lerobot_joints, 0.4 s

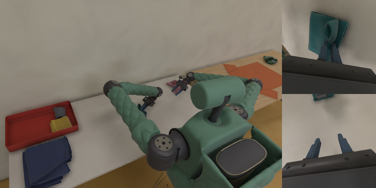R joints 77 72 -95 100 132 -57 -83, 711 -389 917, 0 74 -67, 100 0 0, 50. L joints 89 6 -116 89 83 -103 83, 708 -48 836, 3 64 -77, -3 -77 -64, 11. Torso joints 706. Base. Camera -257 599 1990, 64 -41 -65, -48 -88 9
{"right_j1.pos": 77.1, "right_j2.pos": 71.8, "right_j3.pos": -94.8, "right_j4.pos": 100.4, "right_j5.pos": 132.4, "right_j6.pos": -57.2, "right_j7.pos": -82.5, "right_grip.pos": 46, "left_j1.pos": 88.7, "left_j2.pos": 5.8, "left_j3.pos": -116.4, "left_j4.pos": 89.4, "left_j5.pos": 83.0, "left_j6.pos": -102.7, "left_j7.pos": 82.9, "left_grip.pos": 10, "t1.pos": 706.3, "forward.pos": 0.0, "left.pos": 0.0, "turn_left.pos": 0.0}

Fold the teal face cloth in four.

{"right_j1.pos": 77.1, "right_j2.pos": 71.8, "right_j3.pos": -94.8, "right_j4.pos": 100.4, "right_j5.pos": 132.4, "right_j6.pos": -57.2, "right_j7.pos": -82.5, "right_grip.pos": 46, "left_j1.pos": 88.7, "left_j2.pos": 6.0, "left_j3.pos": -116.5, "left_j4.pos": 89.6, "left_j5.pos": 83.0, "left_j6.pos": -102.8, "left_j7.pos": 82.9, "left_grip.pos": 20, "t1.pos": 706.3, "forward.pos": 0.0, "left.pos": 0.0, "turn_left.pos": 0.0}
